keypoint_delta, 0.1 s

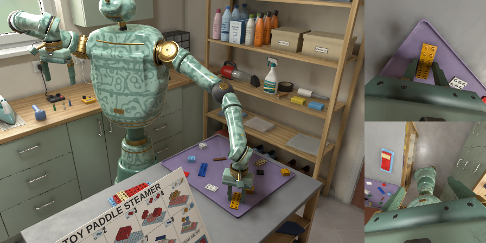R -487 393 1151, 0 100 0, -94 0 35, 110. L 205 819 937, -1 100 0, -95 -1 32, 39. Base. Camera 838, 0 45 89, 100 1 0

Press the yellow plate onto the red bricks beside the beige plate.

R500500500 L500500500494500503507500498 B500500500
